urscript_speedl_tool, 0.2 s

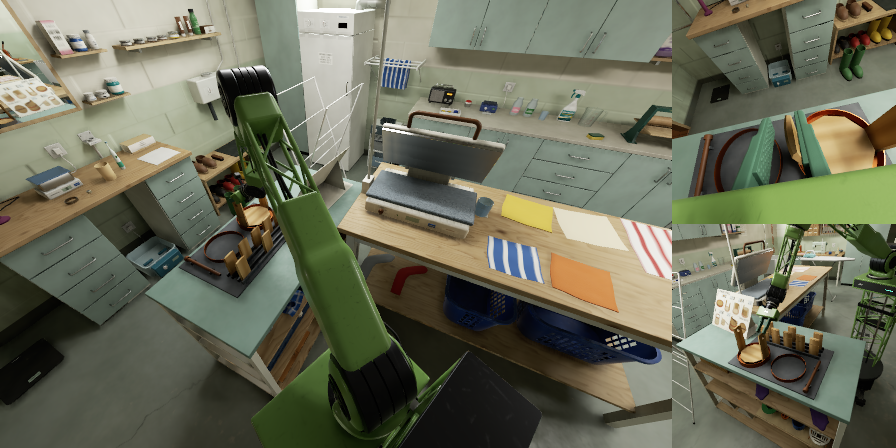R -505 738 940, -73 58 35, 43 0 90, 27. Base. Camera 952, 0 70 72, 100 0 0

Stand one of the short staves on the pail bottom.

speedl(in_tool([-0.072, -0.187, -0.159, -0.02, -0.04, -0.02]), a=5)
rq_move(152)
set_base([0.000, 0.000, 0.00])
